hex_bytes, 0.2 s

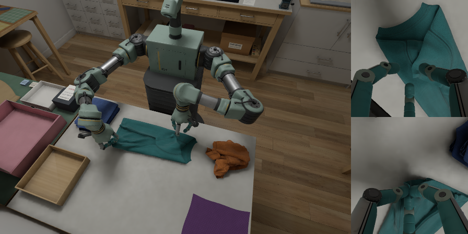R -326 804 429, 3 100 9, 30 -10 95, 1, tips 0 -9 143, 7 4 142, -8 4 142. L 20 787 484, -7 98 -20, -29 -21 -93, 37, tips 0 27 147, 23 -13 147, -23 -13 147. Base. Camera 863, 0 81 59, 100 0 0

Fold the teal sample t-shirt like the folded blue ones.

82E7B27D388B7F3801DAD800800800800800800800800800800800800800800800BC9800800800800800800800800800800800800
